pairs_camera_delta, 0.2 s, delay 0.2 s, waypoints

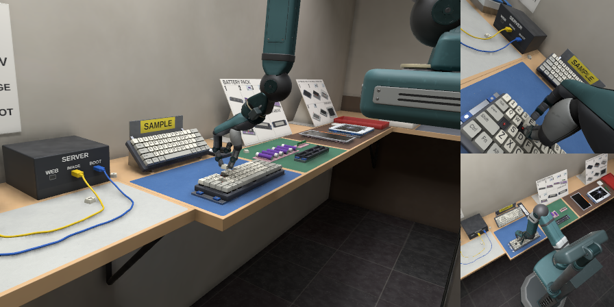R -13 23 887, -8 97 21, -86 -17 47, 5, tips 15 31 125, 16 59 125, 7 44 72. Camera 1138, 6 -97 -25

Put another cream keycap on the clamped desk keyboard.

position x=-1 y=+8 z=+7 rotation rx=-2.2 ry=+2.9 rz=+2.3 grip=-2 thumb thumb_x=+0 thumb_y=+2 thumb_z=+0 index index_x=+0 index_y=-2 index_z=+0 middle middle_x=+0 middle_y=+0 middle_z=+1
